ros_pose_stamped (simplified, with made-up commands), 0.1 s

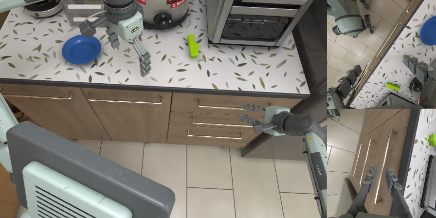R 695 -18 139, 14 63 -77, 57 58 58, 25. L 430 283 377, 0 0 -100, 0 100 0, 116. Camera 231 -56 847, 32 32 -89, 74 -67 2
right_pose: {position: {x: 0.6954, y: -0.0180, z: 0.1385}, orientation: {x: -0.304, y: -0.889, z: -0.339, w: 0.038}}
right_gripper: {position: 0.0250}
left_pose: {position: {x: 0.4295, y: 0.2826, z: 0.3768}, orientation: {x: 0.000, y: 1.000, z: 0.000, w: 0.001}}
left_gripper: {position: 0.1160}

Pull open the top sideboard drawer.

right_pose: {position: {x: 0.7038, y: 0.0050, z: 0.1185}, orientation: {x: -0.308, y: -0.886, z: -0.344, w: 0.035}}
left_pose: {position: {x: 0.4295, y: 0.2828, z: 0.3768}, orientation: {x: 0.000, y: 1.000, z: 0.000, w: 0.000}}
